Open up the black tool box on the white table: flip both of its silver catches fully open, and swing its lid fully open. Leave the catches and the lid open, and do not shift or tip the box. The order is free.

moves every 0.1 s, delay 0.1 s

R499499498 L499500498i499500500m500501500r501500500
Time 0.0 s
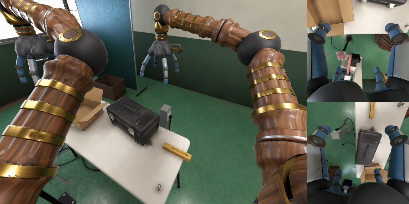C539 R509582426500600500403500474195t500390679i609500679m500609679r391500679e583528354 L378569385500600500597500525195t500610679i610500679m500390679r390500679e459522322

L503505499502500498500t500494500i494500500m500506500r506500500
L509514500506501496500t500488500i488500500m500512500r512500500
L517524502509501494500t500489500i489500500m500512500r511500500
R500499498 L523532503512501492500t500492500i489500500m500511500r511500500e519502496
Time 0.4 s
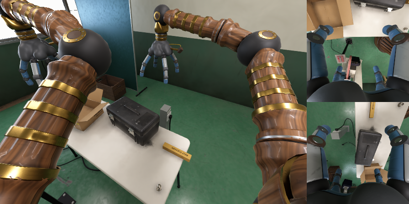C539 R509583426500600500403500474195t500390679i609500679m500609679r391500679e583528354 L382574385504600506597494524181t500600679i600500679m500400679r400500679e462523322

L526536504514502490500t500494500i489500500m500511500r511500500e518504497
L526537504515502490500t500495500i489500500m500511500r511500500e518517502
L525538504514502490500t500494500i489500500m500511500r511500500e516520503
L525538505514502490500t500493500i489500500m500511500r511500500e512512501
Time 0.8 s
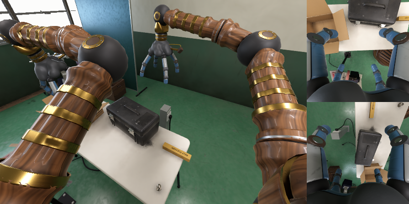C539 R509582427500600500403500474195t500390679i609500679m500609679r391500679e583528354 L394590389519595526595476519158t500592679i587500679m500414679r413500679e471525321

L525537505514501490500t500492500i489500500m500511500r511500500e509508500
L525537504514501490500t500491500i489500500m500511500r511500500e505508501
L525538504515502490500t500491500i488500500m500512500r512500500
L525539505515502490500t500491500i488500500m500512500r512500500
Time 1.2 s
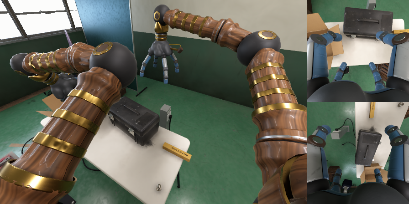C539 R509582426500600500403500474195t500390679i609500679m500609679r391500679e583528354 L406607393533583545590458509134t500581679i573500679m500427679r427500679e477529320

L524539506514502490500t500491500i489500500m500511500r511500500
L524539506514502490500t500491500i495500500m500505500r505500500e493519509
L524540506515502490500t500489500i496500500m500504500r504500500e491521510
L524540505515502490500t500489500e488527512
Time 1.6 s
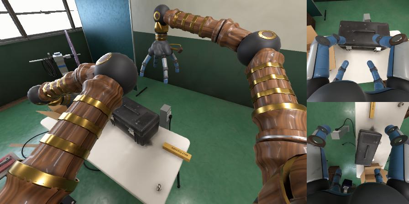C539 R509582427500600500403500474195t500390679i609500679m500609679r391500679e583528354 L418624397546565561583445495111t500569679i562500679m500438679r438500679e476535322

L523541506514502489500t500493498i486500497m500514497r514500497e487533513
L522541507514502489500t500498500i499500500m500501500r501500500e482539514
L517536507513501491500t500499500e481536512
L511528505510501493500
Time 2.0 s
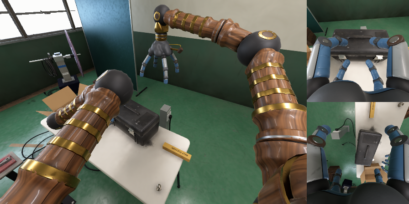C539 R509583427500600500403500474195t500390679i609500679m500609679r391500679e583529354 L428642401556543571574436480097t500561679i556500678m500444678r444500678e471549327

L507516503506501496500
L502506500
hold
hold
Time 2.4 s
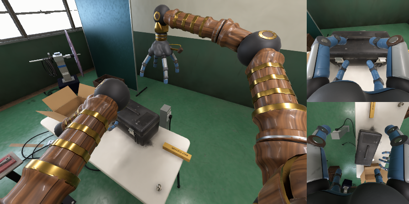C539 R509583426500600500403500474195t500390679i609500679m500609679r391500679e583528354 L431648402558534574571434475100t500560679i560500679m500441679r440500679e468557329

hold
hold
hold
L499498498
hold
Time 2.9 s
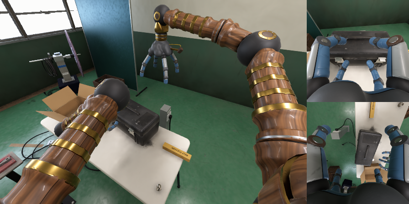C539 R509583427500600500403500474195t500390679i609500679m500609679r391500679e583529354 L431648402558535574571434475100t500560679i560500679m500441679r440500679e468557330

hold
L499500500
L497502505
L494504511
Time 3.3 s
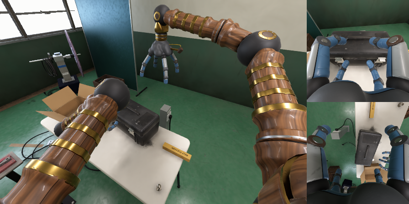C539 R509583427500600500403500474195t500390679i609500679m500609679r391500679e583529354 L431648402558535573571434475100t500560679i560500679m500441679r440500679e468557330

L491507517
L489510521
L490512523e481515505
L492512523e482513504
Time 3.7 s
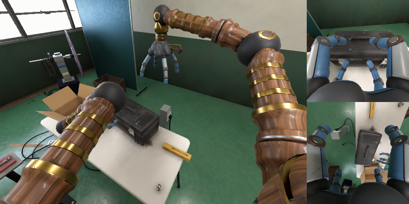C539 R509583427500600500403500474195t500390679i609500679m500609679r391500679e583529354 L428651410559535573570434475100t500560679i560500679m500441679r440500679e463562331

L497510517
L500509510
Re494503504 L501510505e500520500
L500512500e505527499
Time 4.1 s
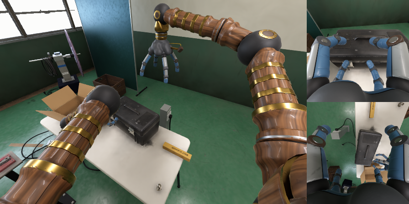C539 R509582426500600500403500474195t500390679i609500679m500609679r391500679e583528353 L426656418559534573570434475100t500560679i560500679m500441679r440500679e458565332

L500508499e503519499
hold
Lm496496501
L500501499500500499500m496495501
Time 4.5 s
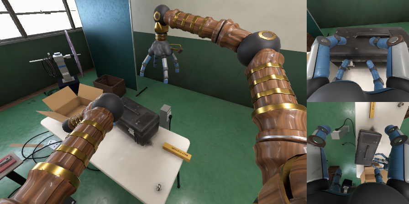C539 R509583427500600500403500474195t500390679i609500679m500609679r391500679e583529354 L426660419558535573571434475097t500560679i560500679m503444678r440500679e460572332

L499501498m495494501
L497503495m495493501
L494505492m494492501
L493505491
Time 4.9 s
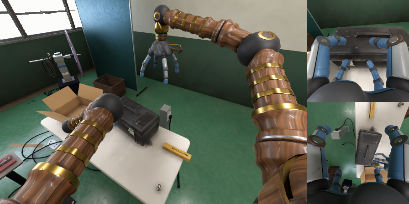C539 R509583427500600500403500474195t500390679i609500679m500609679r391500679e583529354 L425660418558535574571434475096t500560679i560500679m503444678r440500679e460573332

L493505490m493490501
L493505491m493490501
L494503493m493490501
L497496496
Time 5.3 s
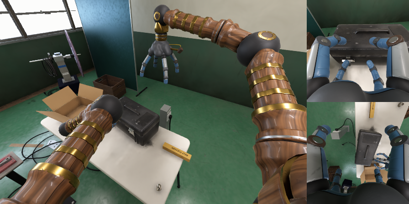C539 R509583427500600500403500474195t500390679i609500679m500609679r391500679e583529354 L422662415558535574571434475099t500560679i560500679m500442678r440500679e459574332

L501489499
L505488505
L508491509m502501500
L509497510m504505500
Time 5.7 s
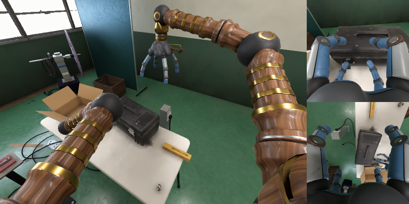C539 R509583426500600500403500474195t500390679i609500679m500609679r391500679e583529354 L423659416558535573570434475107t500560679i560500679m495434679r440500679e460572332

L507504509m504506500
L503508504e494507501
L499510498
L495512492
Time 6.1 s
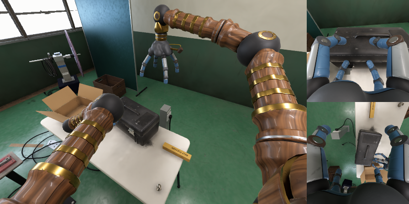C539 R509583426500600500403500474195t500390679i609500679m500609679r391500679e583529354 L426660419559534573570434475099t500560679i560500679m501441679r440500679e460573332

L492516489
L490519487
L490520487
R499499499 L491522489m499498500
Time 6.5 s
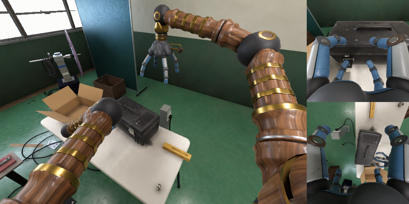C539 R509582427500600500403500475195t500390679i609500679m500609679r391500679e583529354 L422668415558535573571434475100t500560679i560500679m500441679r440500679e458577332

L494523492e485519500
L498521496
L500516500
R500499498 L501509500
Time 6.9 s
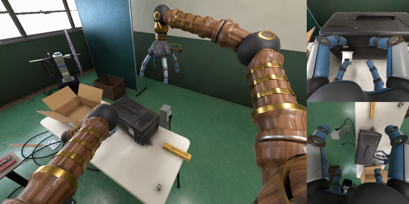C539 R509582427500600500403500474195t500390679i609500679m500609679r391500679e583529354 L421677412559534573570433475101t500560679i560500679m500439679r440500679e454585331

L500500498m500501500
L500489494m499499500
R499499498 L501479489
L509472481
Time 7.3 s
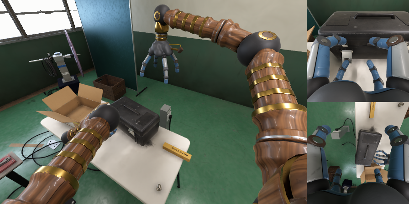C539 R509583426500600500403500474195t500390679i609500679m500609679r391500679e583529354 L421676411558534574570434475100t500560679i560500679m500440679r440500679e454585331

L518468474e522474499
L527471471
L533476471
L536480472
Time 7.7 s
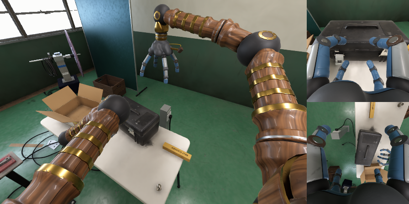C539 R509582426500600500403500474195t500390679i609500679m500609679r391500679e583529354 L430663400558535574571434476100t500560679i560500679m500440679r440500679e466573330

L536484474
L530488479e521486492
L521492485
L510496492
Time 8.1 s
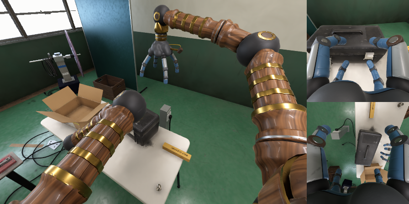C539 R509583427500600500403500474195t500390679i609500679m500609679r391500679e582530354 L444658390558535574571434475100t500560679i560500679m500440679r440500679e480566326

hold
hold
hold
L507496506
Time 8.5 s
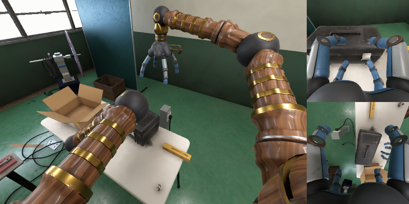C539 R509584427500600500403500474195t500390679i609500679m500609679r391500679e583529354 L446658389558534573570434475100t500560679i560500679m500440679r440500679e483565325

L514494514
L516499516
L513505514
L507510509
